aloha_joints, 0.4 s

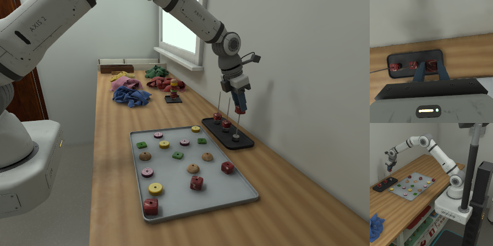R joints -5 43 80 -6 36 -170, 773 48 151, 38 -2 -93, -3 -100 1, 30. Torso joints 543. Base. Camera 334 -575 412, 31 85 -42, 94 -33 4
[-0.085, 0.742, 1.392, -0.097, 0.624, -2.963, 0.27, 0.543, 0.000, 0.000, 0.000]

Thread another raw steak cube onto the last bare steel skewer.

[-0.086, 0.848, 1.426, -0.122, 0.485, -2.932, 0.25, 0.543, 0.000, 0.000, 0.000]
